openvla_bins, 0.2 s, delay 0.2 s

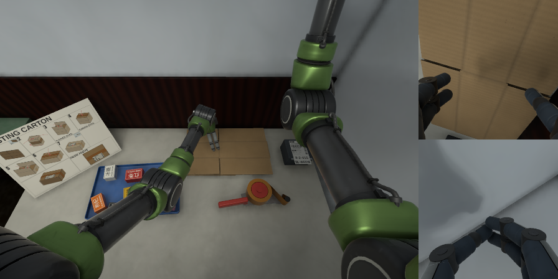R 396 -468 478, 79 -47 39, 34 -18 -92, 0, tips 0 -3 144, 12 5 146, -12 5 146. L 23 1 993, 23 65 72, -14 -71 69, 98, tips 0 58 145, 12 -57 147, -12 -55 146. Base. Head 0 55. Camera 900, 0 -57 -82

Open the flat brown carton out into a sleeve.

126 155 161 136 111 148 0 128 128 128 128 128 128 128 128 128 121 128 125 120 128 119 166 128 126 128 128 130 128 128 131 128 128 128 128 128 128
